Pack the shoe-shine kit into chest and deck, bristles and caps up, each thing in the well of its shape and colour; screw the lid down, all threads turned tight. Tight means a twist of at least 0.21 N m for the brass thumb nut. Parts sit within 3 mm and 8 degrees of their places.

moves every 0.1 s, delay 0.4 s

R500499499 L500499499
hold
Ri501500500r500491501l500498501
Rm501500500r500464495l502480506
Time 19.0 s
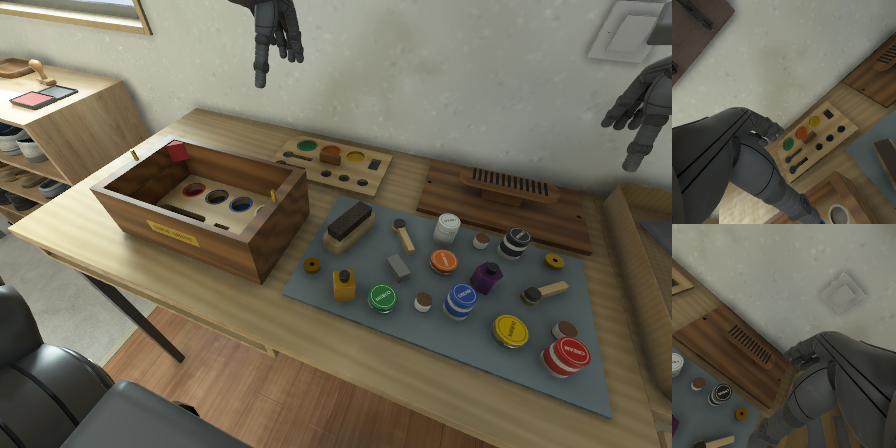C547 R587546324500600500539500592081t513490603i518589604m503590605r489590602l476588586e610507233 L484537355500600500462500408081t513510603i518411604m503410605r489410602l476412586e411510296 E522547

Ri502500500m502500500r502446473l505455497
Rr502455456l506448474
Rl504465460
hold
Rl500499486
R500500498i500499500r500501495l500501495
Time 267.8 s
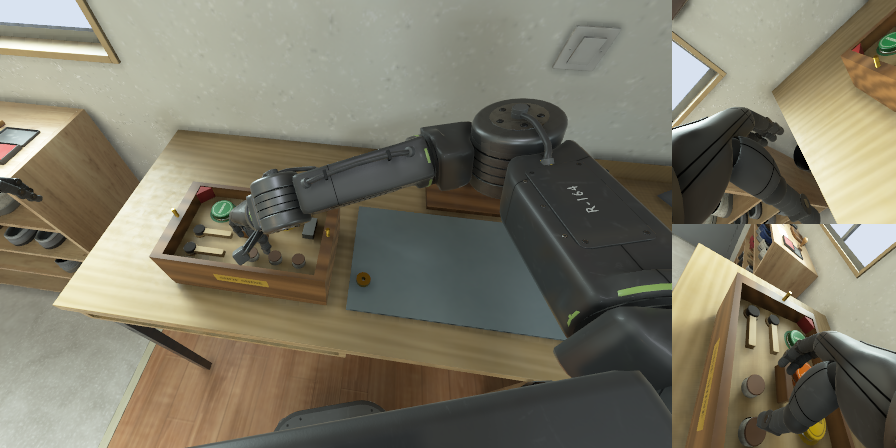C554 R466618323500600500424500566059t513504604i520575605m505575606r492534555l482533550e557559316 L368599321500600500488500401081t513510603i518411604m503410605r489410602l476412586e374547225 E491554

R572496530500514499500
R572501531500514499500
R572506531500514499500e548498476
R572510531500515500500e545501474
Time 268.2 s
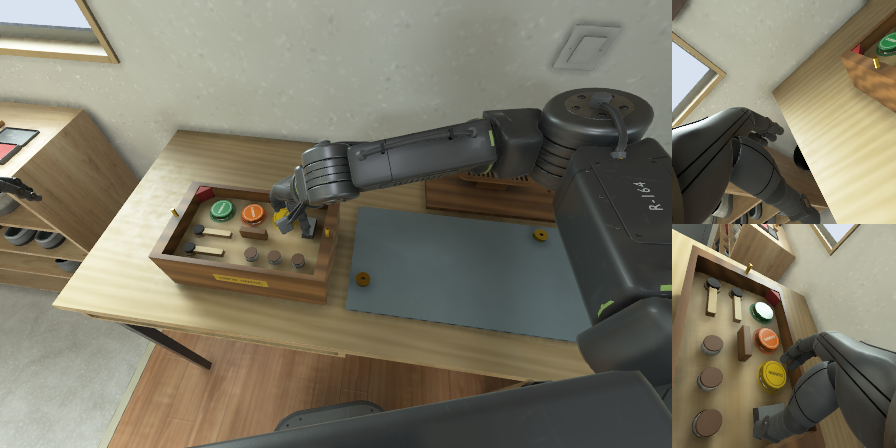C554 R485612332499600500434500575068t513499604i520579605m505579605r492534555l482533550e574554314 L368599321500600500488500401081t513510603i518411604m503410605r489410602l476412586e373547225 E491554

R572512531500515500500e540501474
R572513531500515500500e537500474
R571513530500514499500
R571512530500514499500
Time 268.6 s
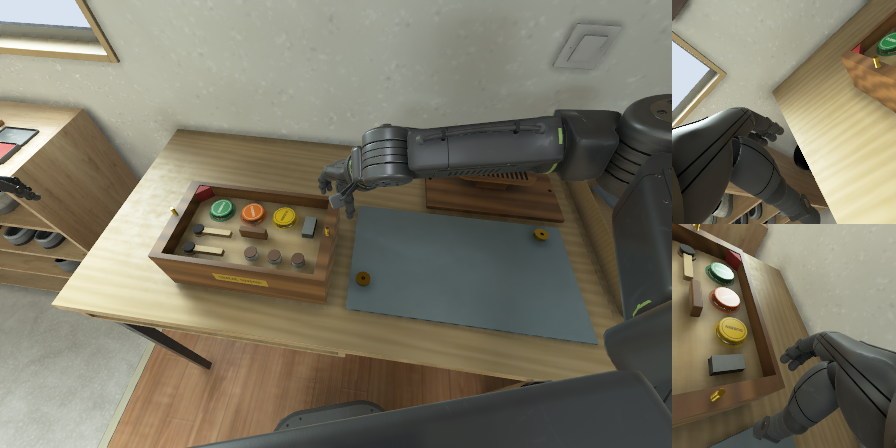C554 R507612342500600500446500584068t513499604i520579605m505579605r492534555l482533550e591552307 L368599321500600500488500401081t513510603i518411604m503410605r489410602l476412586e373547225 E491554

R571512530500514500500
R572512531500514500500
R572512531501514500500
R571512531501514499500e513500486
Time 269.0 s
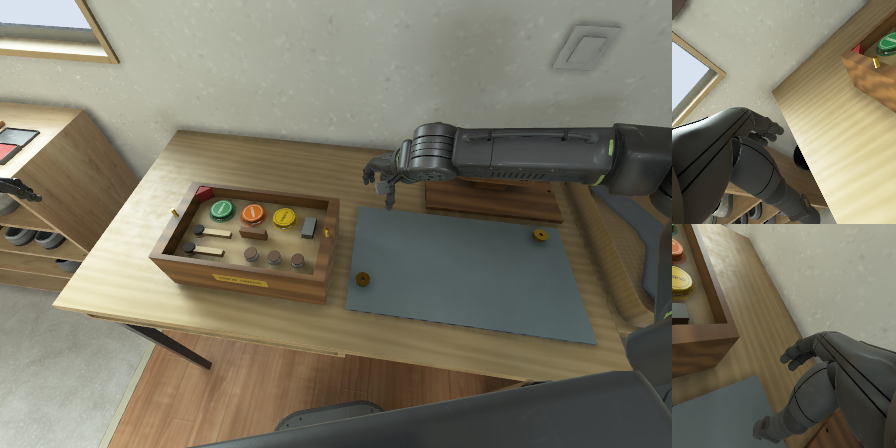C554 R531617353500600500461500592068t513499604i520579605m505579605r492534555l482533550e605553297 L368599321500600500488500401081t513510603i518411604m503410605r489410602l476412586e373547225 E491554

R571512530501514499500
R570512530500514499500
R571512530500515500500
R570512531501515500500
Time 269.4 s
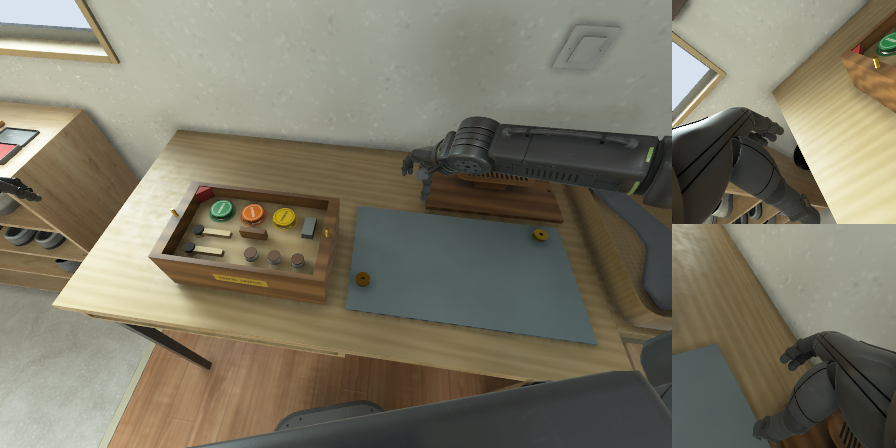C554 R550620361499600500473500596068t513499604i520579605m505579605r492534555l482533550e610554292 L368599321500600500488500401081t513510603i518411604m503410605r489410602l476412586e373547225 E491554

R571512531501515500500
R571512531501514499500e493504507
R570512530501514499500
R567512529501514499500
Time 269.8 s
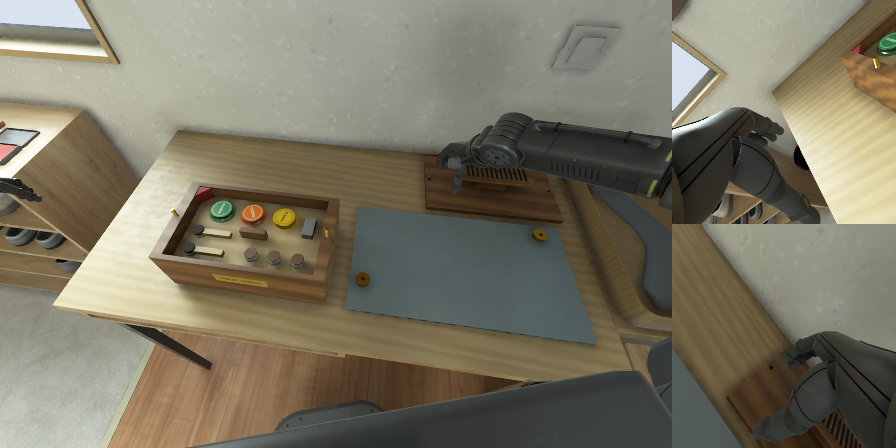C554 R574625372499600499490501600068t513499604i520579605m505579605r492534555l482533550e613555288 L368600321500600500488500401081t513510603i518411604m503410605r489410602l476412586e373547225 E491554

R559512526501512499500
R548512521501510499500
R534511515501507499500
hold
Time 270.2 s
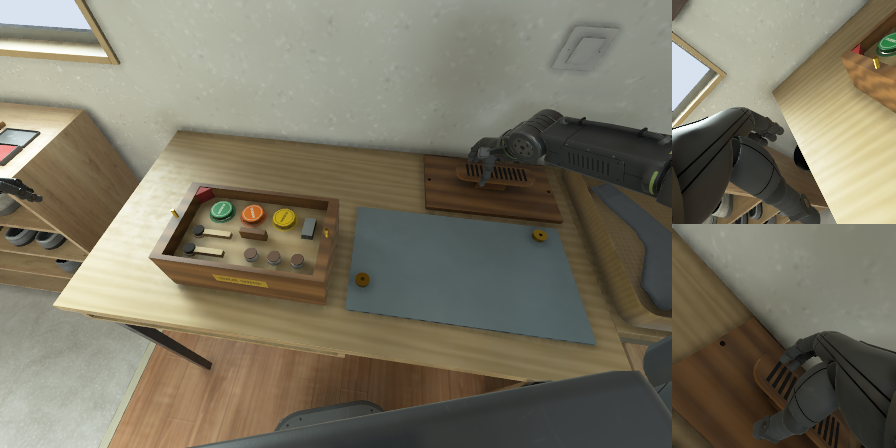C554 R593629380499600499503501600068t513499604i520579605m505579605r492534555l482533550e612556290 L368600321500600500488500401081t513510603i518411604m503410605r489410602l476412586e373547225 E491554

hold
hold
hold
hold
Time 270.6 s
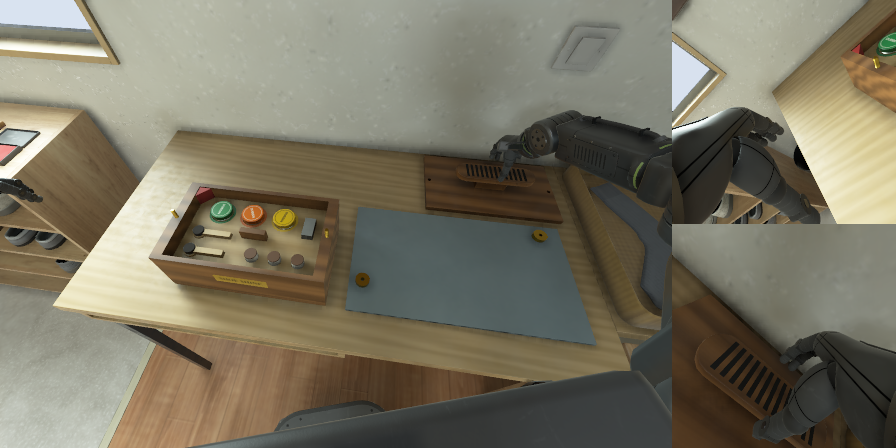C555 R608633387500600500514500599068t513499604i520579605m505579605r492534555l482533550e606561294 L368600321500600500488500401081t513510603i518411604m503410605r489410602l476412586e373547225 E491554

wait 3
R499499499
hold
R499499499
hold
